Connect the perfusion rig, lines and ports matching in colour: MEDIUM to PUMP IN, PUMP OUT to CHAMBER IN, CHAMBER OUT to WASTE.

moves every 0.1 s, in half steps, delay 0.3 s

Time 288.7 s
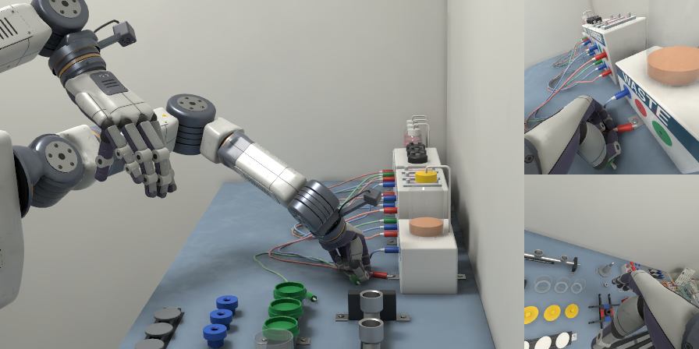C515 R455572511500600500578500438096t515488623i521606624m504606625r487607622l472604602e385541461 L541660638536593493481500402000t518465606i519449608m507456574r490460565l479461559e458586664

Lm500500497r500500497
Lm500500497r500500497l500500498
Lm500500497l500500498
L500492500m500500497r500499497l500499498
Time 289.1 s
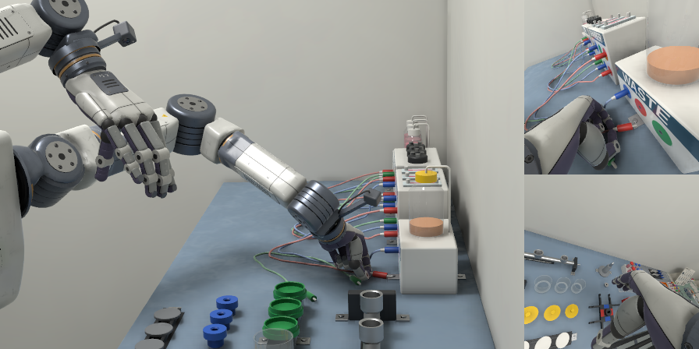C515 R455572511500600500578500438096t515488623i521606624m504606625r487607622l472604602e385541461 L541660638536593493481500402000t518464605i519450607m507456569r490460561l479461555e458586664

L496480500502496500500m500500497
L494468501504492500500t500495498l500499499
L492464499504490500500i501505497m500499498r500499499l500499499
L496468498504484499500t500497499i501503498m500499500r500498499
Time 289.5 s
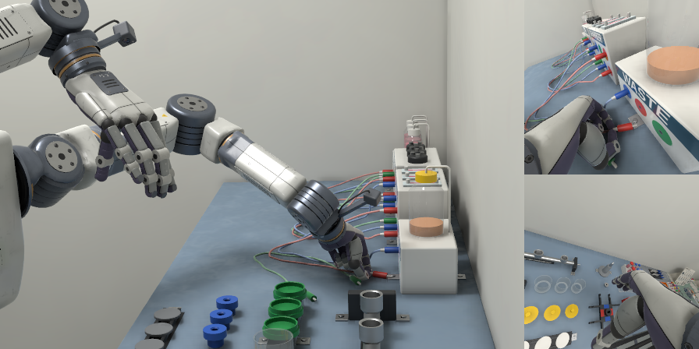C515 R455572511500600500578500438096t515488623i521606624m504606625r487607622l472604602e385541461 L541659638536593493481500402000t518464606i519450607m507456566r490460558l479461553e458586664

L503478494506478499500m500500501r500499501l500499501
L507488493506482499500m500500502
L504498497504490500500m500500502l500500502
L500500500r499500501
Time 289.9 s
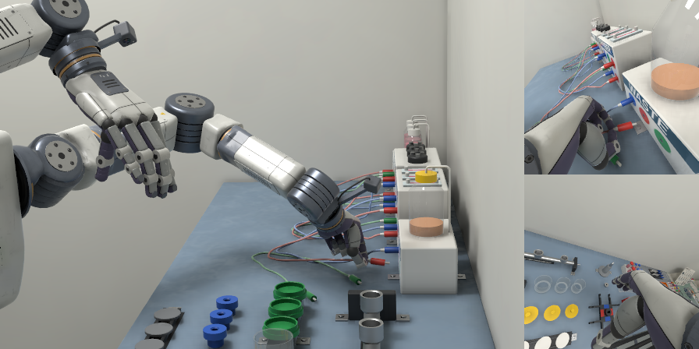C515 R455572511500600500578500438096t515488623i521606624m504606625r487607622l472604602e385541461 L539652638536593499489503401000t518464606i519450607m507455563r490458557l478459551e458586664

hold
Lm500500501
hold
hold
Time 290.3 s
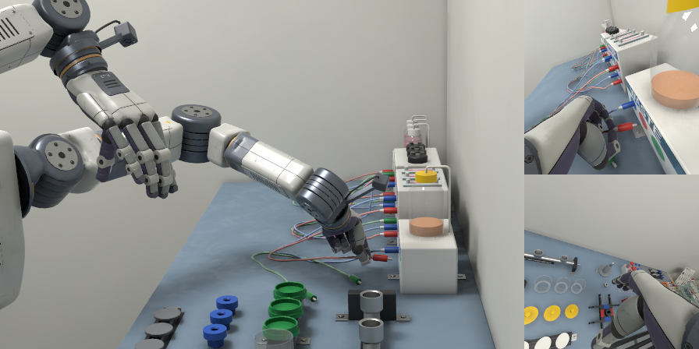C515 R455573510500600500578500438096t515488623i521606624m504606625r487607622l472604602e385541461 L540651638536593505497506400000t518464606i520450608m507455566r490458558l478459553e461590662

L508500503
L514498504r500500501
L514498502
L512500499
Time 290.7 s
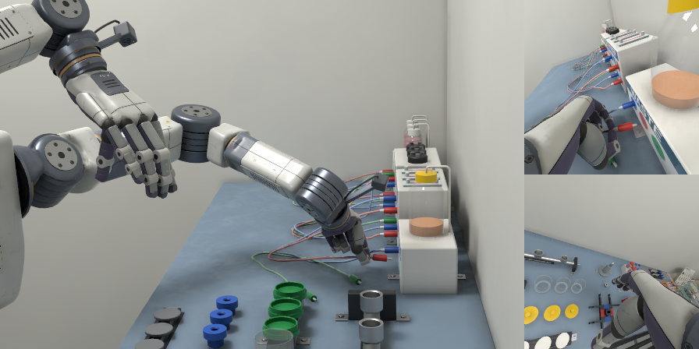C515 R455572511500600500578500438096t515488623i521606624m504606625r487607622l472604602e385541461 L540651638536593505497506400000t518464606i520450608m507455567r490458559l478459554e460590662

L519500496
L523500497
L516500498
Li500505498r500500499
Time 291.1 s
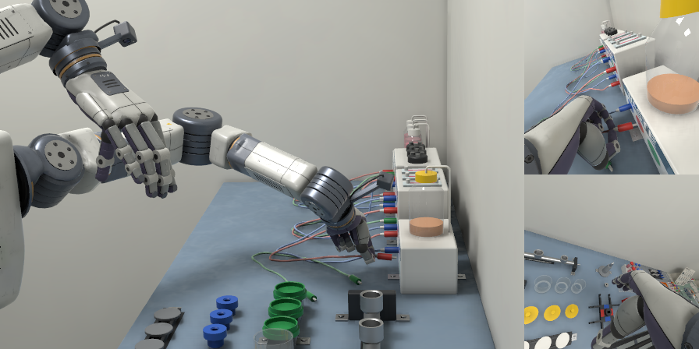C515 R455572511500600500578500438096t515488623i521606624m504606625r487607622l472604602e385541461 L543651638536593505497506400000t518464606i520450608m507455567r490458560l478459554e461592661

Lt502496499i500505497m500500499
Li500506497m500500498r500500498l501500499
L506502497t503494498i502507496m500500497r500499498l501500498
L511502493r500499498l500499498
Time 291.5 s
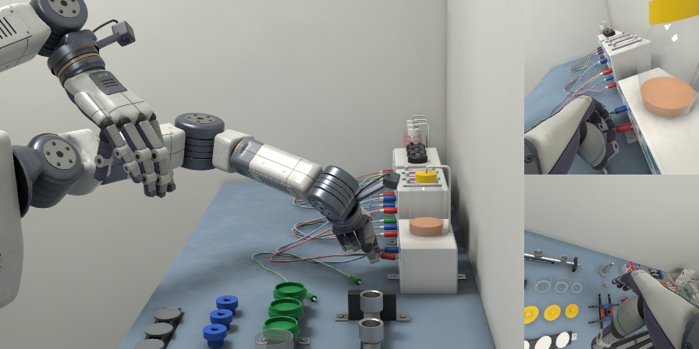C515 R454572511500600500578500438096t515488623i521606624m504606625r487607622l472604602e385541461 L545650638536593505497506400000t516464605i520449608m507455567r490458559l478459554e463594660

L514502488r500499498
L520504486
L526506487m500499499
L529504490
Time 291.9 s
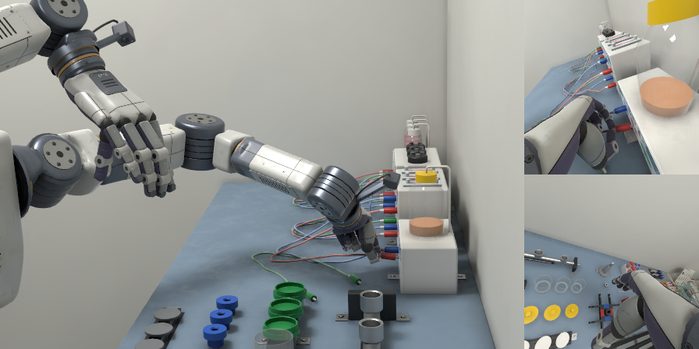C515 R454572511500600500578500438096t515488623i521606624m504606625r487607622l472604602e385541461 L545650638536593505497506400000t515463605i521449608m507455564r490457557l478459552e463594659

L531504490
hold
hold
L524504489
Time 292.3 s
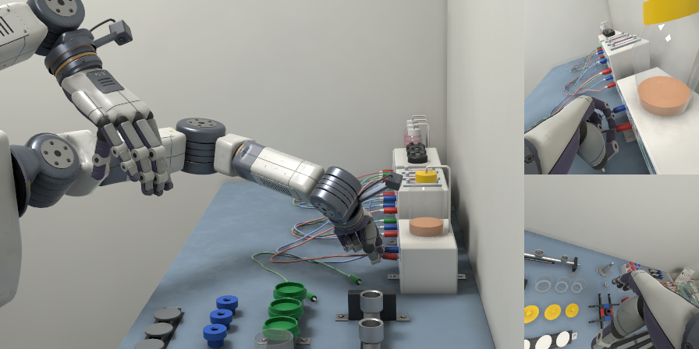C515 R454572511501600500578500438096t515488623i521606624m504606625r487607622l472604602e385541461 L546651637536593505498507400000t515463605i522450607m507455563r490457556l478458551e464596658

L517504492
L513504494
L509504495
hold
